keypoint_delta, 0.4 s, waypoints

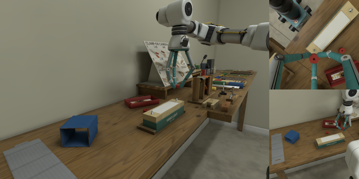R 177 130 618, -1 100 0, -87 0 50, 20, tips 0 -16 198, 13 8 199, -16 10 199. Camera 256, -1 22 97, 100 3 0

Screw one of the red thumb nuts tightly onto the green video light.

R499532495489501507515501493t500516495i477487490m524485490
